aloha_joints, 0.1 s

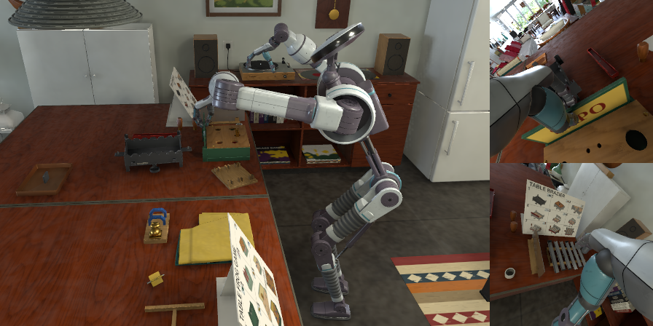R joints 14 76 50 120 69 -99 37, 528 -598 411, 0 1 -100, 91 -40 0, 119, tips 22 -30 142, 30 146 143, 6 147 144. L joints 129 10 -104 95 61 -85 104, 765 -152 228, 4 0 -100, -96 -26 -4, 3, tips 22 -44 153, 33 -67 155, 9 -67 154. Torso joints 416. Base. Camera 221 1829 1069, 14 -87 -47, -99 -17 1
[2.259, 0.176, -1.811, 1.652, 1.059, -1.478, 1.813, 0.03, 0.022, -0.044, 0.153, 0.033, -0.067, 0.155, 0.009, -0.067, 0.154, 0.243, 1.335, 0.873, 2.092, 1.207, -1.721, 0.653, 1.00, 0.022, -0.030, 0.142, 0.030, 0.146, 0.143, 0.006, 0.147, 0.144, 0.416, 0.000, 0.000, 0.000]

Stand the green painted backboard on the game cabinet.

[2.258, 0.175, -1.811, 1.652, 1.059, -1.478, 1.812, 0.04, 0.021, -0.043, 0.153, 0.033, -0.069, 0.155, 0.009, -0.069, 0.154, 0.243, 1.335, 0.873, 2.092, 1.207, -1.721, 0.653, 1.00, 0.022, -0.030, 0.142, 0.030, 0.146, 0.143, 0.006, 0.147, 0.144, 0.416, 0.000, 0.000, 0.000]
